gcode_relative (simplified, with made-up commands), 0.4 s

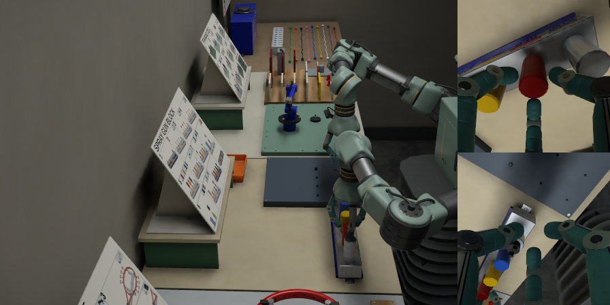R 392 -104 158, 0 0 -100, -100 9 0, 26, tips 0 -21 146, 19 11 146, -18 10 146. L 417 159 91, 0 0 -100, 0 100 0, 39, tips 0 27 147, 24 -14 147, -24 -13 146. Base. Camera 693 1539 1037, 2 -89 -46, -100 0 -5

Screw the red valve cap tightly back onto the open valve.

T1 G91 G1 X0.0 Y0.0 Z0.0 A0.0 B0.0 C0.0 S26.6
T2 G91 G1 X0.1 Y0.5 Z-0.6 A0.0 B0.0 C3.1 S38.3
